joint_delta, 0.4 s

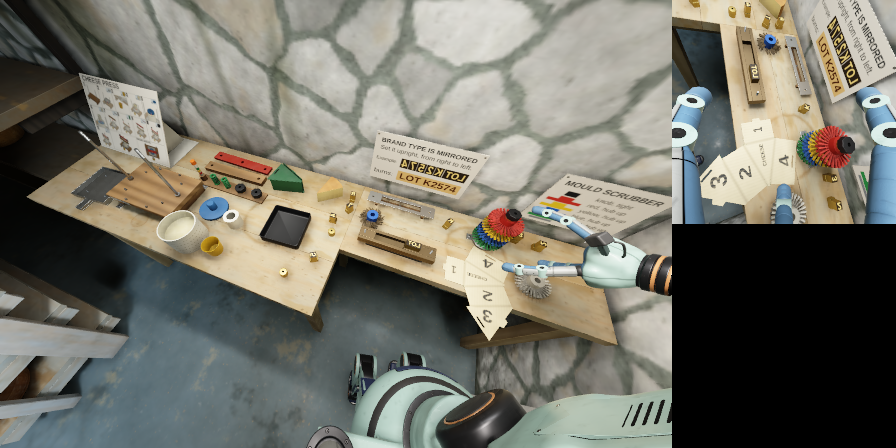R joints 56 8 128 60 68 -48, 332 -169 274, 54 51 -67, 69 -73 0, 142, tips 0 -82 147, 71 41 147, -71 41 147. Torso joints 281. Base. Camera 45 220 718, 53 9 -84, 16 -99 0

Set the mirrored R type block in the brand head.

R505495505500503495500 B543495538
